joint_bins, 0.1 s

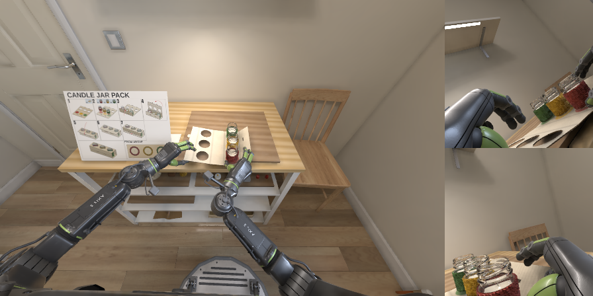R joints 10 -1 -46 96 -79 -71 126, 523 -41 48, 91 11 -39, 31 -80 51, 85, tips 19 -2 125, 24 98 126, 7 98 125, -10 40 66, -22 39 59. L joints 13 47 -27 102 -48 19 94, 518 160 60, 56 -56 -61, -42 44 -79, 50, tips 15 -13 124, 23 -78 125, 6 -78 125, -10 -40 66, -21 -39 60. Torso joints 343. Base. Head 2 46. Camera 100 5 533, 70 2 -71, 4 -100 0

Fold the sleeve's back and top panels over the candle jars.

128 128 128 128 128 128 128 254 127 127 128 128 128 128 128 128 128 128 128 128 128 128 128 132 129 127 132 129 126 131 125 128 127 128 128 128 128 128 128 128 128 128 128 128 128 128 128 128 128 128 128 128
